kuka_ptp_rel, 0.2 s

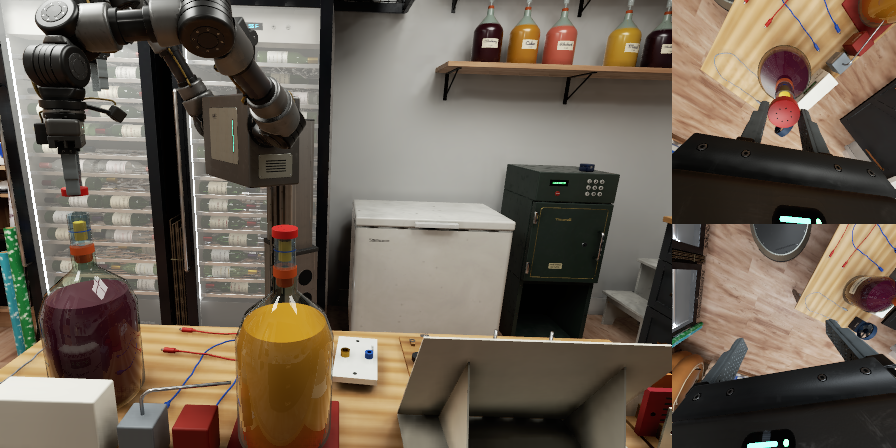R joints 152 3 -117 85 -78 63 162, 450 -76 650, 0 0 -100, 0 100 0, 110. L joints 128 32 -132 83 -75 34 123, 577 363 443, 0 0 -100, 18 98 0, 41. Torso joints 855. Base. Camera 648 1230 572, -61 -76 -25, -78 62 3

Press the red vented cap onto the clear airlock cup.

R: PTP_REL {A1 0.04, A2 0.08, A3 0.12, A4 0.14, A5 -0.01, A6 -0.05, A7 0.12}
L: PTP_REL {A1 -2.08, A2 1.12, A3 0.68, A4 1.38, A5 1.37, A6 -2.40, A7 1.29}
L: GRIP(31.4)
